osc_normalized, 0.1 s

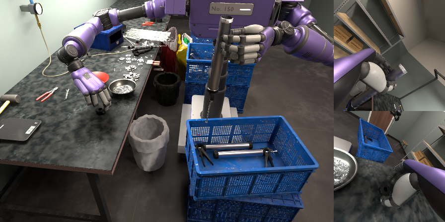R 628 -750 798, -1 0 -100, 50 87 0, 81, tips 27 28 218, 41 136 220, 11 136 219, -17 70 116, -37 69 104. L 720 -85 1280, 9 -100 2, -100 -9 -1, 44, tips 27 -46 218, 37 -116 219, 7 -116 219, -22 -115 213, -48 -115 191. Camera 1700 -213 1635, -78 -9 -62, -12 99 0

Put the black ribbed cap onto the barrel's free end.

[0.000, 0.003, -0.038, 0.000, 0.000, 0.000, 0.13, 0.000, 0.040, -0.006, 0.000, -0.017, -0.006, 0.000, -0.014, -0.006, -0.001, 0.003, -0.010, -0.003, 0.000, -0.007, 0.000, 0.000, 0.000, 0.000, 0.000, 0.000, 0.65, 0.000, 0.000, 0.000, 0.000, 0.000, 0.000, 0.000, 0.000, 0.000, 0.000, 0.000, 0.000, 0.000, 0.000, 0.000]
